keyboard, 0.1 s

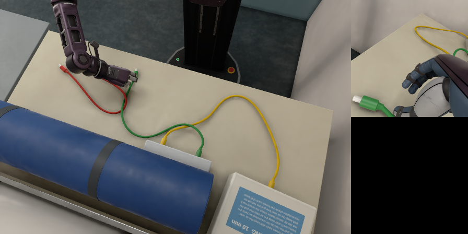R -219 825 428, 15 96 24, 95 -7 -30, 27, tips 13 20 105, 20 59 105, 5 59 105, -8 33 55, -18 33 50. Base. Camera 898, -5 95 31, 100 5 0

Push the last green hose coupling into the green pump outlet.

> d1 f6 w6 q1 x1
